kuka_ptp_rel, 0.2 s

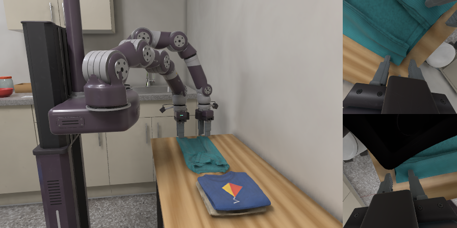R joints -57 74 15 42 -4 54 60, 355 249 29, 0 -9 -100, -1 -100 9, 38. L joints 9 46 35 74 7 25 -173, 480 245 32, 1 -5 -100, -38 93 -5, 43. Torso joints 743. Base. Camera 149 -914 421, 13 96 -23, 99 -14 -1

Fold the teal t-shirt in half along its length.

R: PTP_REL {A1 -0.01, A2 1.61, A3 -0.23, A4 -1.00, A5 -0.02, A6 -0.39, A7 0.04}
L: PTP_REL {A1 0.00, A2 -0.17, A3 4.25, A4 -4.45, A5 -0.16, A6 0.37, A7 0.18}
